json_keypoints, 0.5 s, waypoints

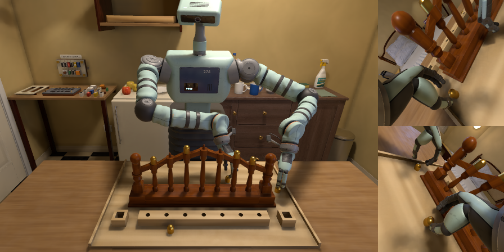R 433 111 58, 0 0 -100, 94 34 0, 33, tips 12 17 104, 20 63 105, 5 62 105. L 496 295 57, 0 1 -100, -94 34 0, 34, tips 13 -16 105, 20 -63 105, 5 -63 105. Base. Camera 1186 -63 611, -91 1 -42, 1 100 1
{"right": {"points": [434.0, 111.4, 178.3, 408.4, 102.4, 58.4, 458.5, 120.4, 58.2], "thumb": [12.2, 16.7, 104.5], "index": [20.3, 62.7, 105.5], "middle": [5.0, 62.3, 105.3]}, "left": {"points": [495.5, 294.7, 177.4, 470.1, 304.8, 57.5, 521.1, 286.1, 57.4], "thumb": [12.5, -15.9, 104.6], "index": [20.0, -62.7, 105.2], "middle": [5.5, -62.9, 105.2]}, "base": [0.0, 0.0, 0.000]}

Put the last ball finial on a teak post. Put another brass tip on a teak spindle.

{"right": {"points": [432.9, 108.6, 144.4, 414.9, 101.8, 24.3, 452.9, 115.9, 24.6], "thumb": [12.2, 23.6, 104.5], "index": [20.3, 55.3, 105.5], "middle": [5.0, 55.8, 105.4]}, "left": {"points": [495.5, 293.8, 143.7, 475.7, 300.6, 23.7, 515.1, 286.1, 23.7], "thumb": [12.5, -21.9, 104.6], "index": [20.0, -56.1, 105.3], "middle": [5.5, -56.4, 105.3]}, "base": [-0.1, 0.1, 0.000]}
